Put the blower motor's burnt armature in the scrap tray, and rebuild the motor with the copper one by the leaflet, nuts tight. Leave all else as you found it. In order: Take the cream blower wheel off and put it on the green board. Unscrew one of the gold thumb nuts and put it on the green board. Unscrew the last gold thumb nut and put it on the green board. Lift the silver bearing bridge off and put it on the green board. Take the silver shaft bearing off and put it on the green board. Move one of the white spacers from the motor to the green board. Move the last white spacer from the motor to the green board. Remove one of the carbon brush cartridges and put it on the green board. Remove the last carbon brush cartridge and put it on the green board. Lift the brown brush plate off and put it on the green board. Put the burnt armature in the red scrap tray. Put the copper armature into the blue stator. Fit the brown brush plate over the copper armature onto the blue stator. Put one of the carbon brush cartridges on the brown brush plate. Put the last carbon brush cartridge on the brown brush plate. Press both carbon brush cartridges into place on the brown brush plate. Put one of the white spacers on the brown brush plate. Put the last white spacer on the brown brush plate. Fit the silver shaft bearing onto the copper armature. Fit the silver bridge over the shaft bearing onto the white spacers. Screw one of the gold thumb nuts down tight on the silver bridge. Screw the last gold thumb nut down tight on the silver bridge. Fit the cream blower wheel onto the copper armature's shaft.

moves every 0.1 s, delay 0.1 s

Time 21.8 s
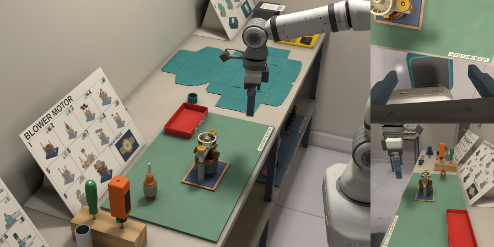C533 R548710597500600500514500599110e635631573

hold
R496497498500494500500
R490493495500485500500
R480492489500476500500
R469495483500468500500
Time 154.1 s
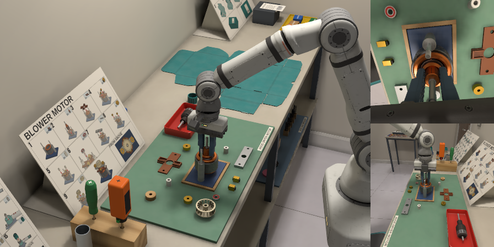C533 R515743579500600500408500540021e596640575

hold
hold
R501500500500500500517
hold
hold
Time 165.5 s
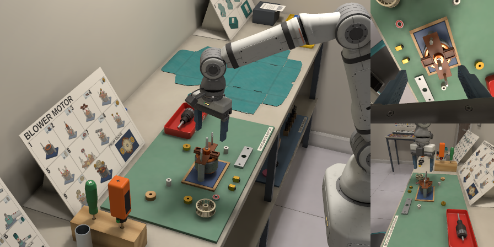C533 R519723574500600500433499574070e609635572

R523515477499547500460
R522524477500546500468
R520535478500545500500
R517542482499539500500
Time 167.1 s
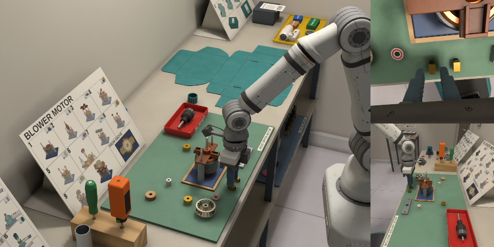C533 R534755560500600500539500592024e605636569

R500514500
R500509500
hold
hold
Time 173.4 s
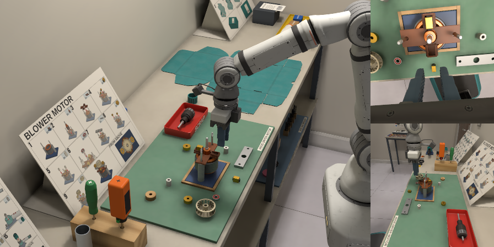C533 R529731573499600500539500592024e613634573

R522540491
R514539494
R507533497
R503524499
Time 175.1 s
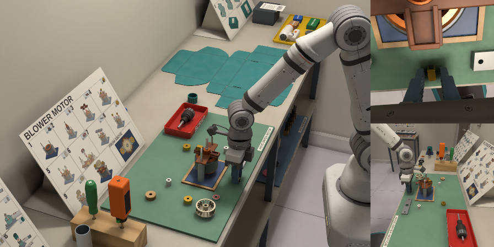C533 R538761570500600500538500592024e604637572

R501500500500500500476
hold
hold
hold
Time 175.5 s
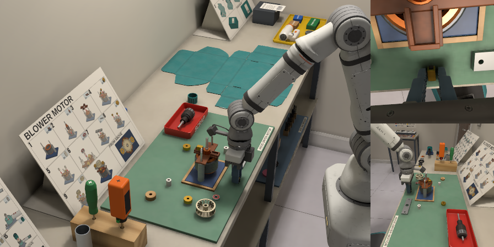C533 R538761570500600500538500592013e604637572

hold
hold
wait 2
R500490500
R499479500
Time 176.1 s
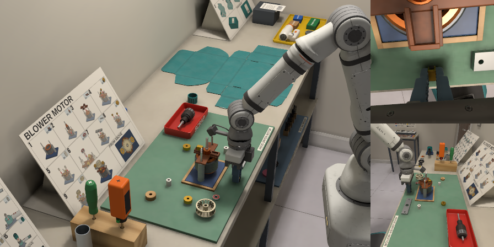C533 R538759570500600500538500592011e605636572

R497467501
R492460503
R485453507
R478450510
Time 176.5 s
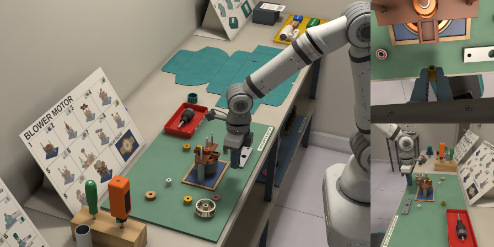C533 R535745571500600500538500592011e612634572

R473454511500501500500
R472461511
R475473510
R481484509
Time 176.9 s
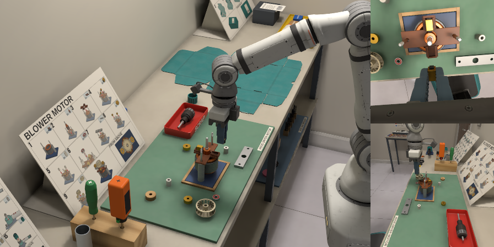C533 R524726575500600500539500592011e612634573

R490493505
hold
R500500500
hold
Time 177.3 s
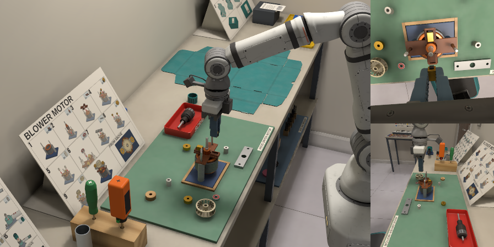C533 R521724577500600500539500592011e609635573

R499502500499500500500
R500508499494500502500
R501517500488500505500
R501524500484500507500
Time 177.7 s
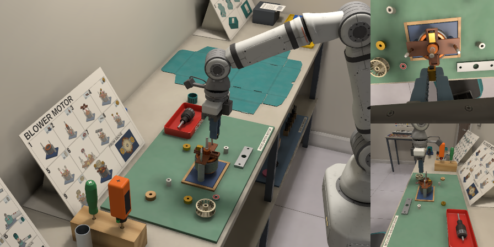C533 R520726577498600494539506592011e608635574

R500526500483500508500
R500523500489500506500
R501517501496500502500
R500511500
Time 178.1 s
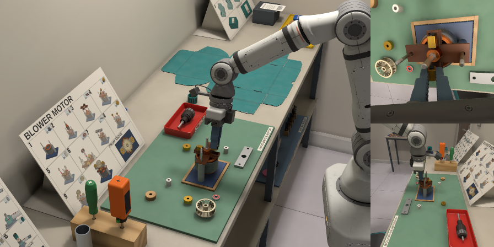C533 R521737577489596475537527589011e607636578

R500507500500500500500
R501503501
R501501501501500500500
R500501501507500497500
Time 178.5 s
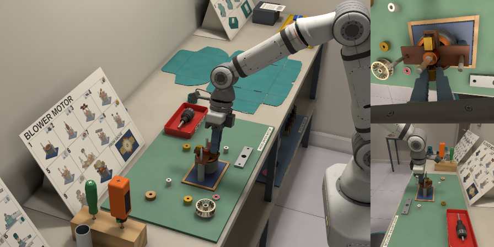C533 R521739577489596475537527589011e606636578

R500501500514500494500
R500501499517500493500
R500501499516500493500
R500501500510500495500
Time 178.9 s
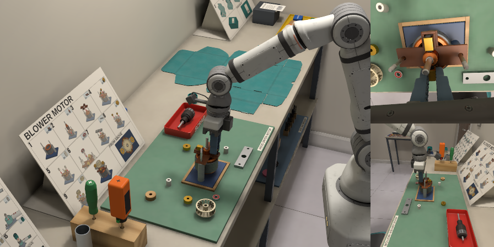C533 R521740577499600497539503592011e603637574

R500501500
hold
hold
R500500500500500500525
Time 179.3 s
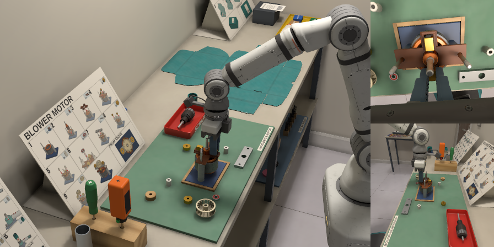C533 R521740577500600500539500592011e602637574

hold
hold
hold
hold
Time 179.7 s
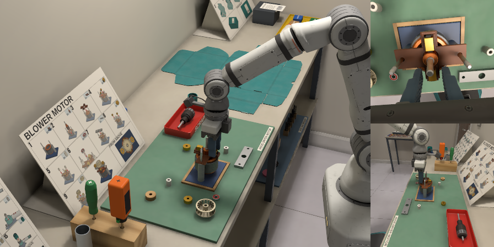C533 R521740577500600500539500592036e602637574

hold
R500495500
R500487500
R499485500500488500500
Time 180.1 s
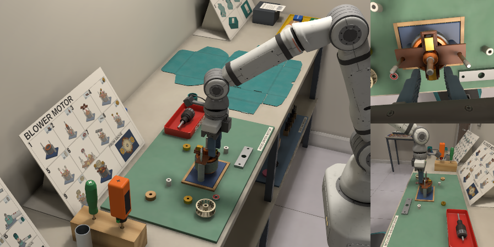C533 R520738577500600500539500592036e603637574

R496492501500468500500
R494499502500453500500
R494501503500448500500
R494500503500448500500
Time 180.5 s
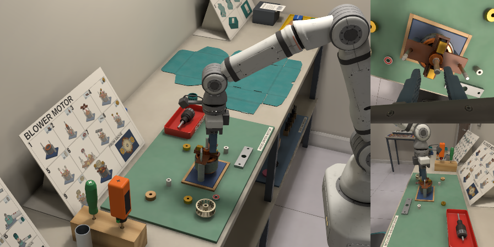C533 R519736578500600500488500599036e603637574

R494500503500448500500
R494500503500448500500
R494500503500448500500
R495503502500459500500
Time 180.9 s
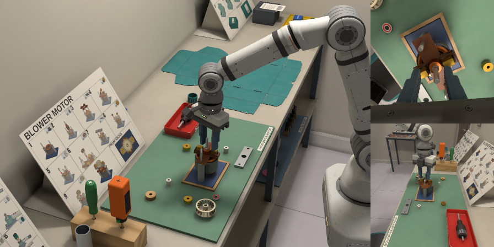C533 R516736579500600500416500555036e600638575

R498507501500480500500
R500507500
R500504500
hold
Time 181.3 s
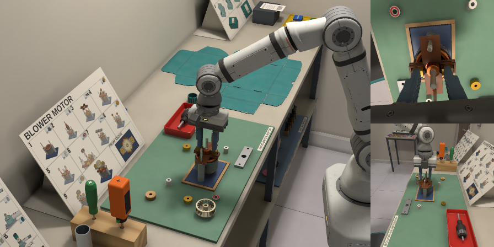C533 R515738579500600500408500539036e599639575

hold
R500507500
R500512500500500500500
R500517500
R500521500
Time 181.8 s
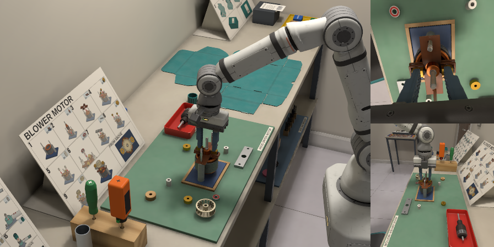C533 R515738579499600500408499539036e599639575

R500522500
hold
hold
R500510500
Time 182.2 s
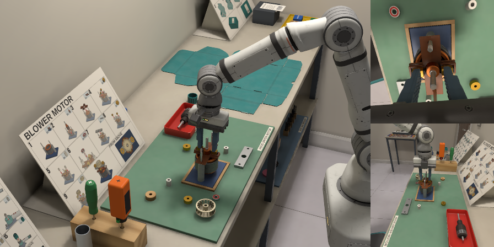C533 R515738579499600500408499539035e598639575

R500497500
R500476500
R498456499500500501492
R489451495
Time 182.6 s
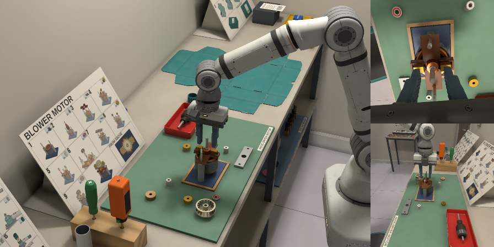C533 R515731579500600500408500539036e600638575

R478459489
R465478483
R457498479
R457518479500501499500
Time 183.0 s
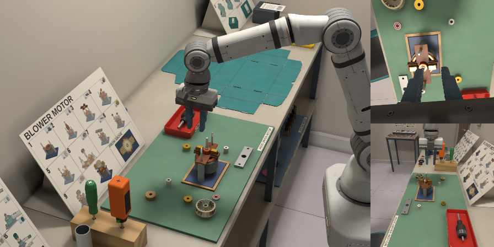C533 R504717574500600500408500538028e598639573

R463532481
R471541486
R478547490500500501500
R486547493
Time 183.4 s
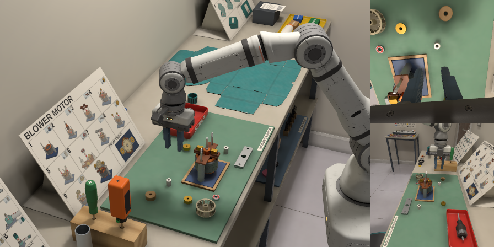C533 R489732566501600500408501539028e580649571

R492544495
R496535498
R499526499
R500513500
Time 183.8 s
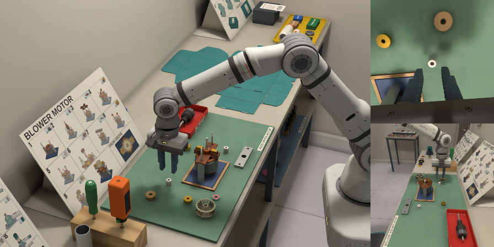C533 R486750565500600500408500539028e572655569

hold
hold
hold
R500506500
R500514500
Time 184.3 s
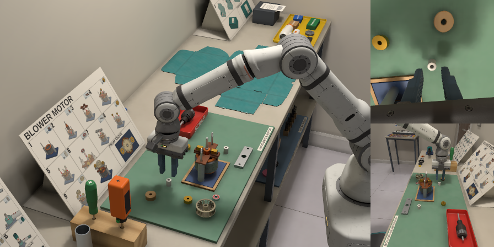C533 R486751565500600500408500539028e571656569

R500520500
R501522500
R501519500
R500512500
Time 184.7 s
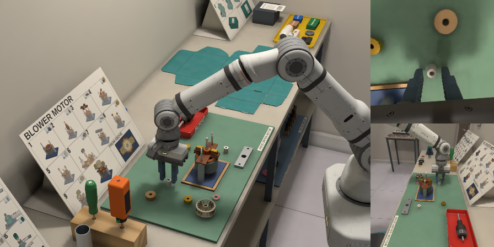C533 R486759565500600500408500539028e569658569

R500505500
hold
hold
R500499500500500500472
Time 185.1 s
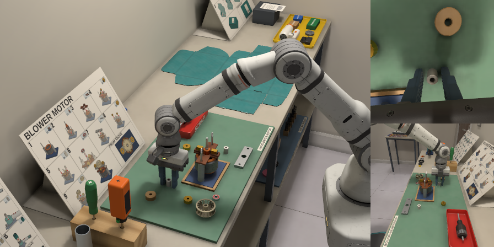C533 R486762565500600500408500539028e568659569

hold
hold
hold
hold
hold
